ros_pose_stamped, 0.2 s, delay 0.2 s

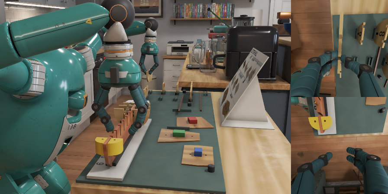R 435 -466 166, 2 1 -100, 100 0 2, 34, tips 0 -26 145, 12 25 146, -12 25 147. L 345 499 137, -6 0 -100, 100 -6 -6, 0, tips 0 9 145, 12 -8 147, -12 -8 146. Base. Camera 594 -1109 384, -16 96 -23, 99 16 0
right_pose: {position: {x: 0.4353, y: -0.4662, z: 0.1664}, orientation: {x: 0.707, y: 0.707, z: 0.008, w: 0.004}}
right_gripper: {position: 0.0344}
right_thumb: {thumb_x: 0.0000, thumb_y: -0.0261, thumb_z: 0.1450}
right_index: {index_x: 0.0115, index_y: 0.0255, index_z: 0.1464}
right_middle: {middle_x: -0.0115, middle_y: 0.0253, middle_z: 0.1470}
left_pose: {position: {x: 0.3453, y: 0.4992, z: 0.1372}, orientation: {x: -0.729, y: -0.684, z: 0.021, w: 0.021}}
left_gripper: {position: 0.0005}
left_thumb: {thumb_x: 0.0000, thumb_y: 0.0093, thumb_z: 0.1448}
left_index: {index_x: 0.0115, index_y: -0.0084, index_z: 0.1465}
left_middle: {middle_x: -0.0115, middle_y: -0.0083, middle_z: 0.1462}
base: {forward: 0.0000, left: 0.0000, turn_left: 0.000}

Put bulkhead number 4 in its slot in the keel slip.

right_pose: {position: {x: 0.4353, y: -0.4663, z: 0.1663}, orientation: {x: 0.707, y: 0.707, z: 0.008, w: 0.004}}
right_gripper: {position: 0.0342}
right_thumb: {thumb_x: 0.0000, thumb_y: -0.0263, thumb_z: 0.1450}
right_index: {index_x: 0.0115, index_y: 0.0261, index_z: 0.1464}
right_middle: {middle_x: -0.0115, middle_y: 0.0252, middle_z: 0.1471}
left_pose: {position: {x: 0.3460, y: 0.4628, z: 0.1437}, orientation: {x: -0.758, y: -0.651, z: 0.018, w: 0.020}}
left_gripper: {position: 0.0000}
left_thumb: {thumb_x: 0.0000, thumb_y: -0.0072, thumb_z: 0.1367}
left_index: {index_x: 0.0115, index_y: 0.0041, index_z: 0.1408}
left_middle: {middle_x: -0.0115, middle_y: 0.0030, middle_z: 0.1412}
base: {forward: 0.0000, left: 0.0001, turn_left: 0.000}
